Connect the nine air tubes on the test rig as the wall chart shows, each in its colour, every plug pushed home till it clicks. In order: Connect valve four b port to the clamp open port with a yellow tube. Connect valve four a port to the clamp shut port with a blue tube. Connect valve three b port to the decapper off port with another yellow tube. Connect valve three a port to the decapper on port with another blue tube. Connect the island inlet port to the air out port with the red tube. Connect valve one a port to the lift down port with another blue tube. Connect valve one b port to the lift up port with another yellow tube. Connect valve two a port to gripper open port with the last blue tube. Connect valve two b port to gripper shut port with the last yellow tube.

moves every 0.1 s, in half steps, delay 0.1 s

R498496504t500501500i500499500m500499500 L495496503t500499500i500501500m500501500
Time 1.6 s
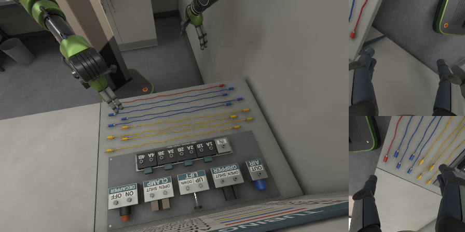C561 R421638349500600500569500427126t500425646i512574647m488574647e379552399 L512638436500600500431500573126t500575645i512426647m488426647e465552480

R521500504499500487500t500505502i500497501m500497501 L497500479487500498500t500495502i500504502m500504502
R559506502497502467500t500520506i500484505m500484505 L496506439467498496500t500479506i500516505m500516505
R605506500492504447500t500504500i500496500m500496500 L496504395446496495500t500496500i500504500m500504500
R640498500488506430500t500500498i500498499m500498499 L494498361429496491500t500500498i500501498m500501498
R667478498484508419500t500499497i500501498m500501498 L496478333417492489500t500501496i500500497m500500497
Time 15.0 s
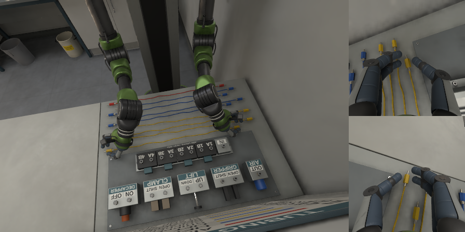C561 R416670305427567487457470585020t500481645i512518646m488518646e421635409 L557670330573567512489530405021t500519645i512482646m488482646e524635426

R498532504 L499524503t500494498i500505498m500505498
R499526503 L499516503t500482492i500515494m500515494
L499512503t500497499i500503499m500503499
L499510503t500490496i500509497m500509497
R499510503t500496501 L498512501t500495498i500504499
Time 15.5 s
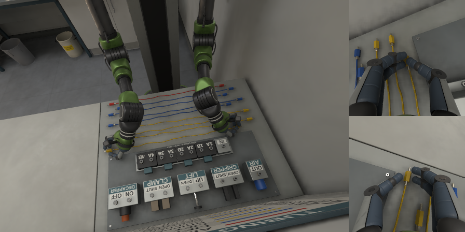C561 R416675305427567486457470585018t500483644i512518646m488518646e421635409 L557674330573567512488530405000t500507641i512492643m488490644e524635427

Rt500496502 L500512500t500495498i500504499m500506498
Rt500495502 L499512503t500498500i500500501m500504500
Rt500501502i500495500m500495500 Lt500490495i500506498m500512496
Rt500502501 Lt500479487i500516492m500522490
Rt500502501i500495500m500495500 Lt500474482i500520488m500526486
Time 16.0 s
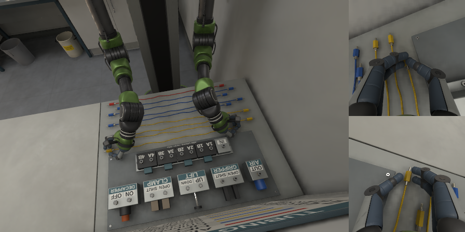C561 R416675305427567485456471585016t500484644i512517647m488517647e421635409 L557675330573567511488529405000t500506641i512495643m488489644e524635426

Rt500503501i500495500m500495500 Li500517490m500527486
Rt500503501i500495500m500495500 Lt500476483
Rt500501501i500495500m500499500 Lt500478484i500514491
Rt500498500i500495500
Ri500495500
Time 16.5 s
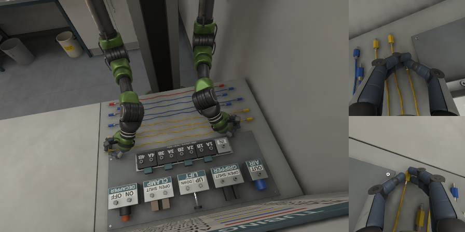C561 R416675305427567486456470585006t500488646i512510647m488513647e421635409 L557674330574567511488529405000t500502639i512500641m488488645e524635426

Rt500507497i500495498m500494498
Rt500521489i500485492m500483493
Rt500533479i500477485m500472486
Rt500532477i500477484m500468482
Ri500480487m500469483
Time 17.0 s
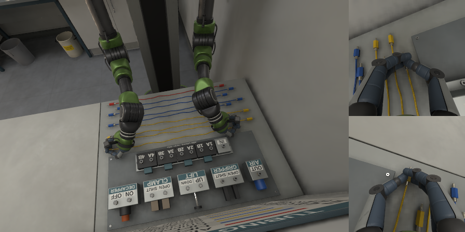C561 R416675305427567486457470585000t500496641i512499642m488513646e421635409 L557674330574567512488530405000t500501638i512500640m488488645e524635426

Rt500527480
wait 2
L503512505t500484490i500510494m500525487
L503510505t500501500i500496501m500509495
L502508503t500520507i500478506m500491501
L502504503t500518508i500483506m500494502
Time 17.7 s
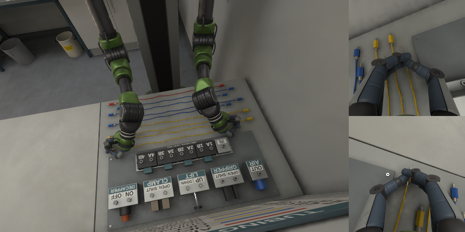C561 R416675305427567486457470585000t500497641i512498642m488514646e421635409 L557674330573567512488530405000t500503638i512498641m488488645e524635426

L501486502t500517507m500493502
L501466502500500500500t500507503m500497501
L499456503t500505501i500498500m500499500
L498454501t500501500
L499458494t500499500i500499500
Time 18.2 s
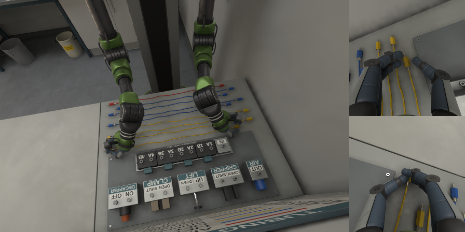C561 R416675305427567486457469585000t500497641i512498642m488514646e421635409 L557670330573567512488530405022t500521646i512482647m488481646e524635426

L497464488
L498474489
hold
hold
hold
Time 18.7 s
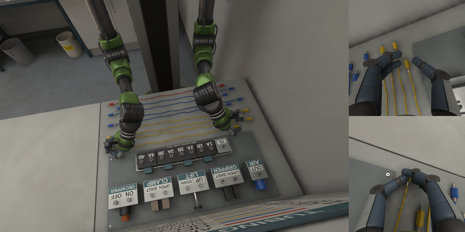C561 R416675305427566486457469585000t500497641i512498642m488514646e421635409 L557665329573567512488530405021t500520646i512481647m488481646e523634424

hold
hold
hold
L500500500
L499502498
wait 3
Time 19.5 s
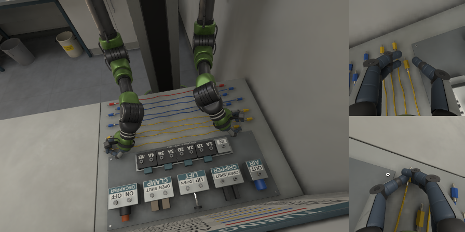C561 R416675305427566486457469585000t500497641i512498642m488514646e421635409 L557665328573567512488530405021t500520646i512481647m488481646e523634424

L499508505500498500500
L499518510
L499532514500496500500
L499540514t500498500i500502500m500502500
L499538510t500494498i500504499m500504499
L500532507500498500500t500496500i500503500m500503500
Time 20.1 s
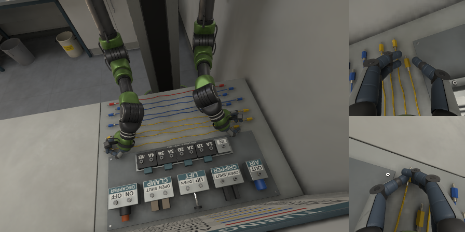C561 R416675305427566486457469585000t500497641i512498642m488514646e421635409 L557670330573567514490530405020t500519646i512482647m488482646e524635425

L499524503t500493498i500505499m500505499
L499516503t500484493i500513495m500512495
L498512501t500497499i500502499m500502499
L498512501t500505502i500497501m500498501
L498512501t500511505i500494503m500495503
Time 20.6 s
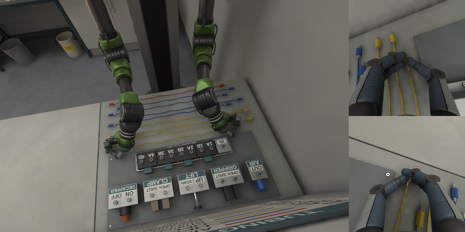C561 R416675305427566486457469585000t500497641i512498642m488514646e421635409 L557674331573567514491530405000t500507642i512491644m488489644e524635426

L501510502t500509504m500496503
Lt500507502
Lm500500501
Lt500500502i500504500m500505499
Lt500498501i500505500m500507499
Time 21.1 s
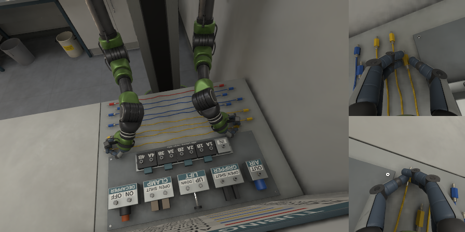C561 R416675305427567486456470585000t500497641i512498642m488514646e421635409 L557675331573567514490530405011t500513644i512486646m488484647e524635426

L501506502t500497501
Lt500501500i500505500m500507499
Li500505500m500502499
Li500505500
Lt500492497i500505498m500508497
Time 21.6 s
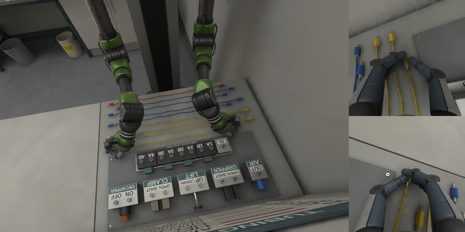C561 R416675305427567486457470585000t500497641i512498642m488514646e421635409 L556675331573567514490530405005t500512645i512493647m488485647e524635425

Lt500478489i500515492m500520492
Lt500467478i500524484m500531484
Lt500470478i500523484m500535480
Lm500534482
Li500520487
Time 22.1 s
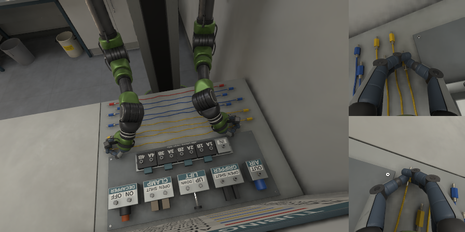C561 R416675305427567486457470585000t500497641i512498642m488514646e421635409 L557675331573567514490530405000t500502641i512501642m488485647e524635425

Li500519488
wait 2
R500504504t500527481m500468482 L501504502
R500502504 L501502502
R500500504 L501498502
R500494504 L499492503
R500484504 L499484503
R499470503 L498474501t500475482i500517489m500533483
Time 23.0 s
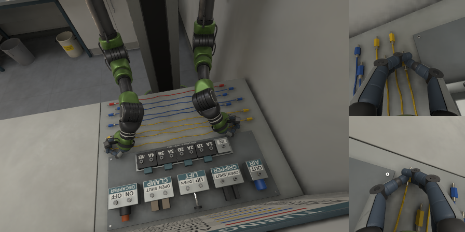C561 R416675305427567487457469585000t500497641i512498642m488514646e421635409 L557674331573567514490531405000t500502641i512502642m488485647e524635426

R499450503497504495500t500523485i500486491m500471485 L491458501497496502500t500479487i500513492m500529486
R502432503494510490500t500518489i500490494m500475488 L478444499491492505500t500484491i500509495m500524489
R504414502486520480500t500513494i500494497m500480491 L456426493479484512500t500489494i500505497m500519492
R505400501479532468500t500509496i500497498m500484493 L433416489469476518500t500490495i500504498m500518493
R505390501471544455500i500496498 L399408483456468528500
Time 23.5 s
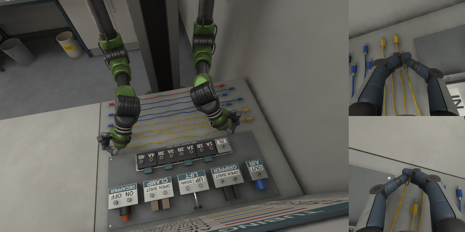C561 R417661306432573488462479590000t500495642i512500643m488512646e421635408 L551663330568572513496521402000t500503641i512500643m488486647e523634424

R507388503463552443500t500511495m500485494 L371406479445460537500i500506497
R505392501456560431500 L344410472437456547500
R505404501451564422500 L325420465431452555500t500486492i500509495m500521491
R504424495448568417500t500512494i500494497 L316438456427452565500t500482489i500512493m500524489
R504446491448568412500 L313456448424454571500t500479486i500515491m500527487
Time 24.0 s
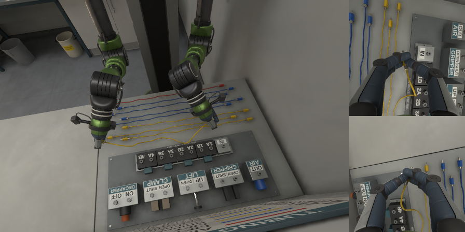C561 R419642305468593484501517598000t500495642i512500643m488512646e420634406 L520647323539592493525482405000t500503642i512500643m488486647e517633419

R502470485447564411500t500516491i500491495m500481491 L321474442425456577500t500476484i500517490m500530485
R502486480447560411500t500519489i500488494m500478490 L329488436427460581500t500477484i500516490
R503494477448554417500t500522486i500486492m500476488 L339496433433466579500
R503498475451550422500t500525482i500484490m500474486 L347498431438472576500t500474481i500517488m500533482
R504500472457540432500t500528479i500482488m500471484 L357500432449478570500t500473479i500519487m500534481
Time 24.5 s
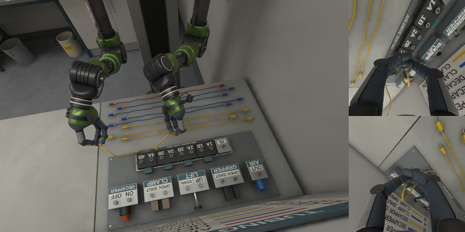C561 R420638301508590457551533579000t500496642i512499643m488512646e417635413 L487644311501590457560465428000t500503641i512502642m488486647e513633419

R504502472463532443500t500529478i500481487m500469483 L367502433457484561500
R504500472473522458500t500527480i500483489m500471484 L383504437469490546500i500518488
R505500474483514471500t500523485i500488492m500475487 L399508444479494531500t500473480
R506498478491508485500t500518489i500492495m500479490 L423514453
R505500481t500513493i500496498m500484493 L447520462
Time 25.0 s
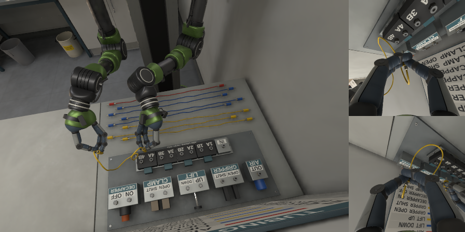C561 R421638294526573437575527561000t500496642i512498642m488512646e416636420 L462645297477573435578473443000t500503641i512503642m488486647e507630415

R504498488t500511494i500497498m500485494 L469524475t500474482i500516490m500533483
R505498492 L487526487t500479487i500512493m500529486
Rt500512494i500495497 L497522495t500484491i500508495m500524489
L503516501t500489494i500505497m500520491
L503510501t500490495i500504498m500518493
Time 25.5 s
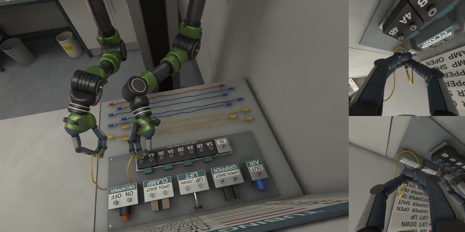C561 R422638292526572436576526560000t500496642i512500643m488512646e416636418 L456650293476572434578474443000t500503642i512501643m488486647e503628410

hold
hold
Lt500489494m500518492
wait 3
L502498503
L503496505
R504498502
hold
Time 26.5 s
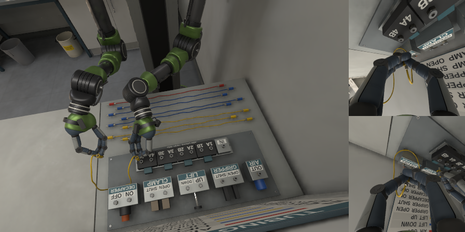C561 R422638292526572436576526560000t500496642i512500643m488512646e416636418 L457651293476572434578474443000t500504642i512500643m488486647e504628411

hold
hold
L501512502
L504524502
L504532502
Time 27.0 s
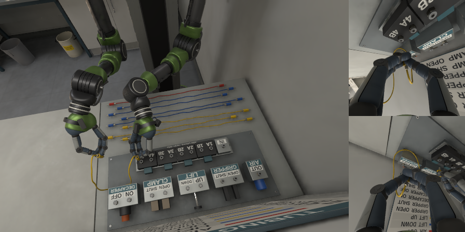C561 R422638292526572436576526560000t500496642i512500643m488512646e416636418 L457652293476572435578474443000t500504642i512500643m488486647e504628411

L504530502
L502526503
L502520503
L501516502
L501516502
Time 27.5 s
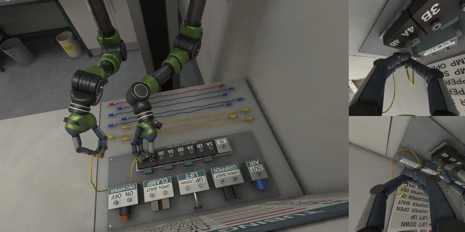C561 R422638292526572436576526560000t500496642i512500643m488512646e416636418 L457657293476572434578474443000t500504642i512500643m488486647e504629411

L501514502
L501512502
L502512503t500487493i500508496m500520491
L502514503t500483490i500510494m500523489
Lt500480487i500513492m500526487
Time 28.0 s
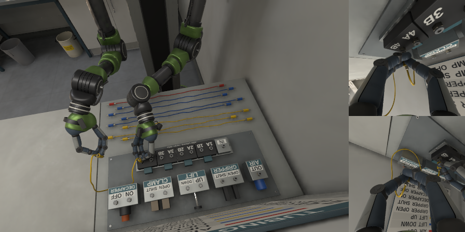C561 R422638292526572436576526560000t500496642i512500643m488512646e416636418 L457659293476571434578474443000t500504642i512501643m488487647e504629412

Lt500477484i500515490m500528485
Lt500474482i500517489m500531483
Lt500471479i500519487m500534481
hold
hold
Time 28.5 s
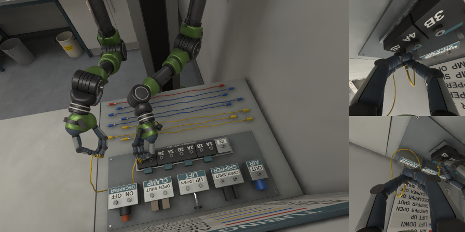C561 R422638292526572436576526560000t500496642i512500643m488512646e416636418 L457660293476571434578474443000t500503642i512504642m488487647e504629412

hold
L501510502
L499518503
L500522504
L500526504
hold
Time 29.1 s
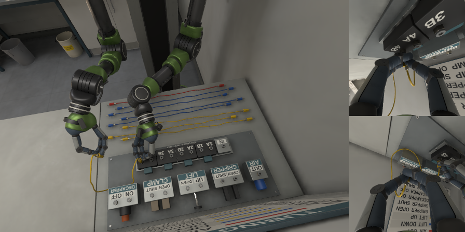C561 R422638292526572436576526560000t500496642i512500643m488512646e416636418 L457661293476571434578474444000t500503642i512504642m488487647e504629412

L502524503
hold
L502514503
L502508503
L502502503
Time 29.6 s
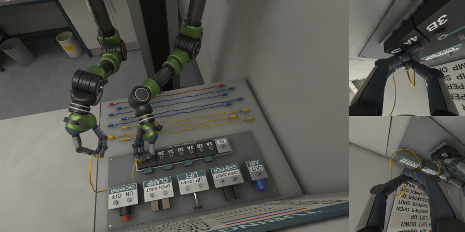C561 R422638292526572436576526560000t500496642i512500643m488512646e416636418 L457662293476571434578474444000t500504642i512504642m488487646e505629412

hold
hold
L502502503
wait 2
L502500503t500484491i500509495m500518493
L502496503t500500499i500501500m500501500
L504494507t500502500i500499500m500499500
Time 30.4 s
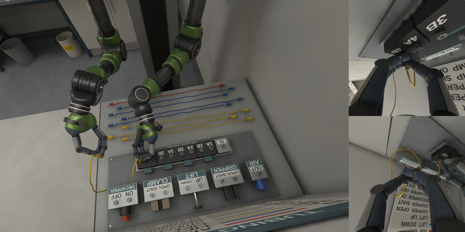C561 R422638292526572436576526560000t500496642i512500643m488512646e416636418 L457662293476571434578474443000t500504642i512503642m488487647e504629412

L506490510t500503500i500498499m500497500
L510472520t500503500i500498498m500497499
L511448531t500509501i500488501m500493499
R501494502 L513418537t500511503i500485503m500495500
R502488499 L514392536499500498500t500510503i500485504m500498500
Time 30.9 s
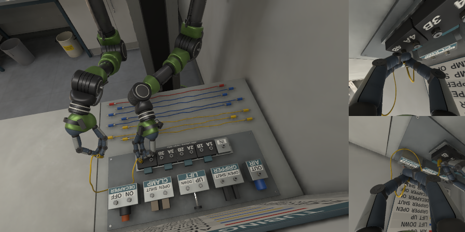C561 R422638292526572436576526560000t500496642i512500643m488512646e416636418 L458658295476572434578474443000t500508642i512498642m488483646e506630414

R503480489 L521382534503500493500t500506503i500490503
R506474475 L530384531507502489500t500504501
R509472460 L546408533514504480500i500497501m500501500
R514470450500502500500 L562436542519504473500t500502500
R529476443500504500500 L582464551525506464500
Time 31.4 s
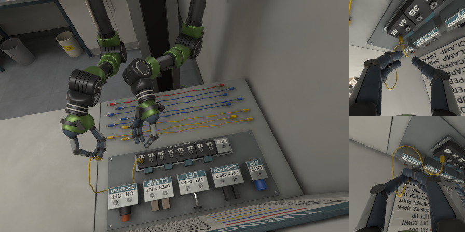C561 R423635288526572436576526560000t500496642i512500643m488512646e416635413 L463637302479575437576472442020t500519645i512483646m488481646e506630415

R545482443498506501500 L598482563531508458500i500499500
R569490447498508501500 L613490572535512453500
R590494456498508501500 L626494578540514450500
R612496468500510500500 L637496586545518447500
R625496479500512500500 L646498592551522444500
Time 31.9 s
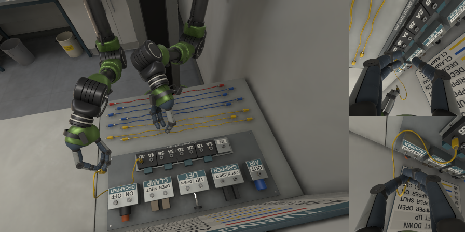C561 R432632277524572435578526557000t500496642i512500643m488512646e420633401 L483633314500589455563465431021t500520645i512482646m488481646e510631417

R634496487500512500500 L652498595553526445500
R638496490499512498500 L656498598556528446500
R638496485499512498500 L659500598557530447500
R631498478500512500500 L658500601558532449500
R617498470500512500500 L657500599557534452500
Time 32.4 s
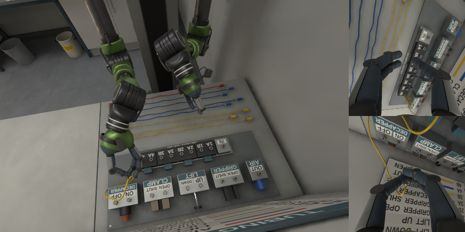C561 R461632272518572433583526549000t500496642i512500643m488512646e433628390 L517633335533594489534477409021t500520645i512482646m488481646e519634425

R601498466500510500500 L652500598555536456500
R574506468500508500500 L644500593553536459500
R549518473500506500500 L637502588547536462500
R525536483 L625510581543536467500
R509552492499504498500 L612522575539534472500
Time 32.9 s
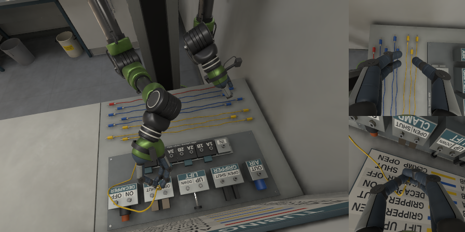C561 R478634265513572432586526544000t500496642i512500643m488512646e442622382 L548633354558581509507506400021t500520645i512482646m488481646e524636439

R502564499 L597546565535530477500
R498566501 L581570554528524481500
R498558501500500500500 L561594543521518485500
R498544501 L542608531514514489500
L523612519
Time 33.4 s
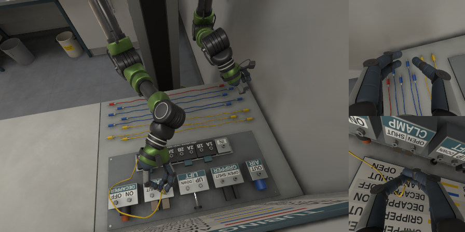C561 R478646264512572431587526543000t500496642i512500643m488512646e441623383 L566645365571569514492527404021t500520645i512482646m488481646e524635456

L511606510
R499502503 L503586505
L499564503
L498538501
hold
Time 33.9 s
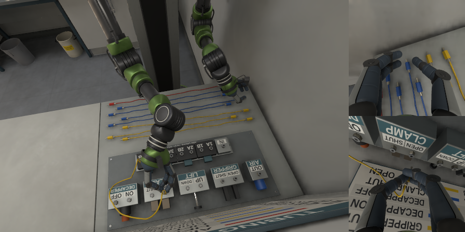C561 R478648265512572431587526543000t500496642i512500643m488512646e441623383 L568662367573567513490530405021t500520645i512482646m488481646e523634461

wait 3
L499498503
hold
R496498500 L497498502
L497498502
hold
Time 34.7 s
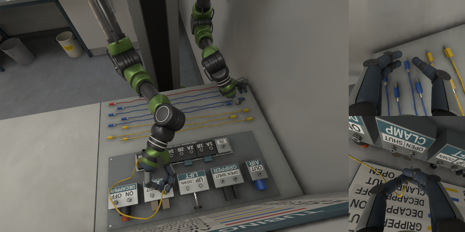C561 R478648265512572431587526543000t500496642i512500643m488512646e441623383 L568665367573567513490530405021t500520645i512482646m488481646e523634462

hold
hold
R495512503490494506500
R493524504482486513500
R494532506479484515500
R496530505482486513500
